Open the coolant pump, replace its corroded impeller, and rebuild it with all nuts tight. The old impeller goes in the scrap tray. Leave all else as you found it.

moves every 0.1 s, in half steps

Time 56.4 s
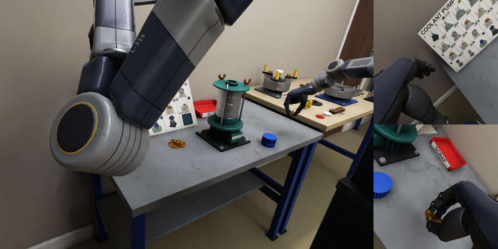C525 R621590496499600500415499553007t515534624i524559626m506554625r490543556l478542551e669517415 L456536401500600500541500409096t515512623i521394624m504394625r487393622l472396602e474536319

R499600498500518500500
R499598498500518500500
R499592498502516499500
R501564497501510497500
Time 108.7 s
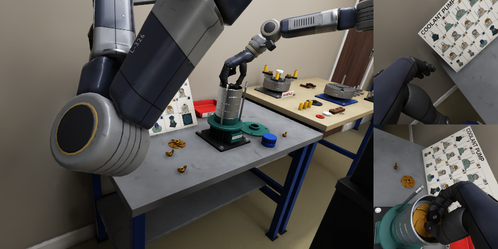C525 R546561480500600500400500490017t516532623i524563625m505563624r490543556l478542551e641489456 L456536401500600500541500409096t515512623i521394624m504394625r487393622l472396602e474536319

R502498504500416500500
R502498504500402500500t498527489
R502498504500394500500e397498531
R501498502500392500500
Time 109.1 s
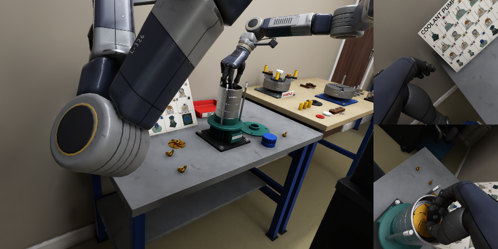C525 R546561480500600500434500425017t515532623i524563625m505564624r490543556l478542551e626497459 L456537401500600500541500409096t515512623i521394624m504394625r487393622l472396602e474536319

R500498500500392500500e371482519
R499498498498404501500t499517494i499491497m500490496e381476509
R499498498499444498500t500504499i500498499m500497499
R499498498499480498500t500499500i500501500m500501500
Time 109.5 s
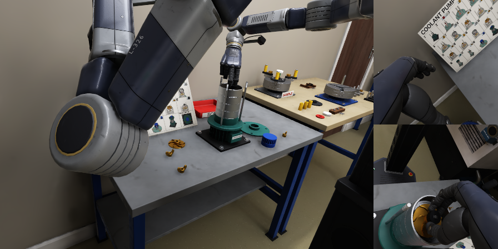C525 R546561481500600500483500402019t516531624i524564625m505565625r490543556l478542551e605493462 L456537401500600500541500409096t515512623i521394624m504394625r487393622l472396602e474537319

R501498497500492500500t500498500i500503500m500502500
R501498497500510500500t499497500i500503500m500503500
R502498499500554500500m500503500
R504500500500592500500m500501500e600510498
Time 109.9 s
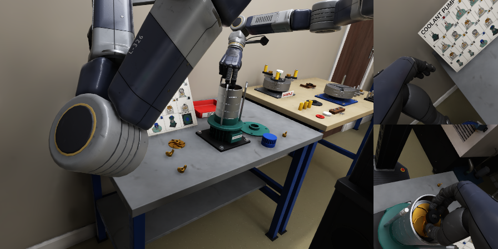C525 R546561481500600500459500409025t515528624i524567625m505568625r490543556l478542551e609494462 L456537401500600500541500409096t515512623i521394624m504394625r487393622l472396602e474537319

R506498499500608500500t500498500r500499502l500499501
R504496495500610500500i499500500e618510475
R503496496499608503500l500500501e602496475
R501498497499602503500r500499502l501500501
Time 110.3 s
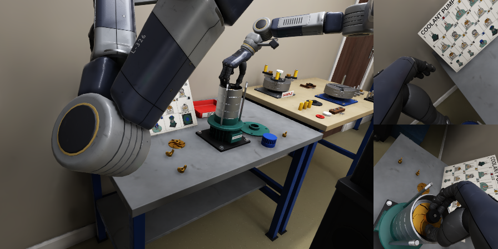C525 R547561481501600500406501467027t515526624i524568625m505568625r490542557l478541552e634494458 L456536401500600500541500409096t515512623i521394624m504394625r487393622l472396602e474537319

R499498498501586502500l501500501e554462486
R499498498501570502500r500500501l500500501e526442498
R501500497500562500500l500500501
R502500495500556500500
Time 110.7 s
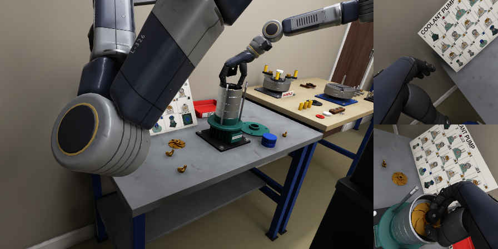C525 R546561481501600500402501520027t515526624i524568625m505568625r490542559l478541553e641483456 L456537401500600500541500409096t515512623i521394624m504394625r487393622l472396602e474536319

R500498496501546502500e470418511
R500498496499540503500e456418511
R500498496498538501500m501500500r500500501l500499501
R500498496498538501500
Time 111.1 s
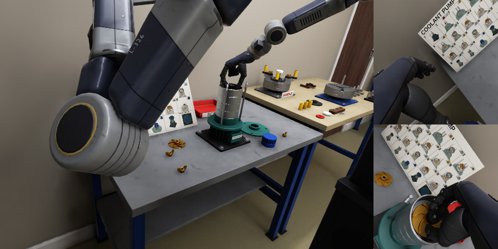C525 R546561480500600500412500548027t515526624i524568625m505568625r490542559l478540554e635467458 L456537401500600500541500409096t515512623i521394624m504394625r487393622l472396602e474536319

R503500496500540500500m501501500r500498503l501499502
R504498498500554500500t500499501i500501501r500498503l501499504e510556502
R500498500500576500500m500501501r500498503
R498498501502592499500r500500502l500500503e460564514
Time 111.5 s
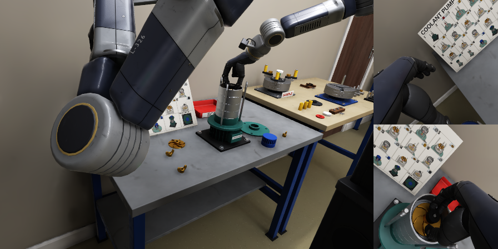C525 R546561480500600499444501583029t515525624i524569626m506569625r490540563l479539558e636478459 L456536401500600500541500409096t515512623i521394624m504394625r487393622l472396602e474537319

R497498499502602499500r500500502
R497498499500608500500r500500502e408546518
R499500498499610498500r500500502l500500501
R499500498501610497500e395542505
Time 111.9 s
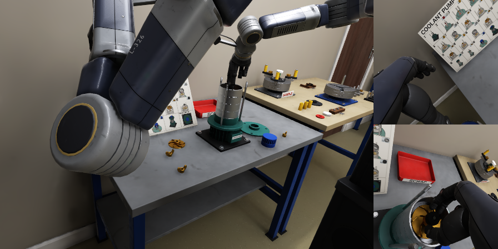C525 R546561481499600500511501599029t515525625i524569626m506569626r490540565l478539559e619489462 L456537401500600500541500409096t515512623i521394624m504394625r487393622l472396602e474537319

R502502499499612498500
R504500498499594498500e424534492
R504502495499550498500
R503500496499514498500
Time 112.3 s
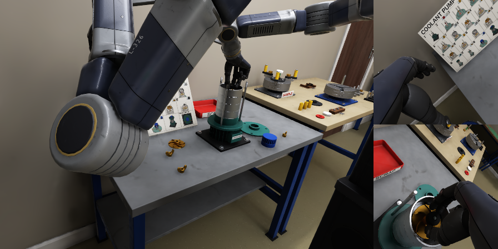C525 R546561481500600500569500573029t515525625i524569626m506569626r490540566l478539559e604496461 L456537401500600500541500409096t515512623i521394624m504394625r487393622l472396602e474537319

hold
hold
Rt500506500i500493500m500494500
R502498499500498500500
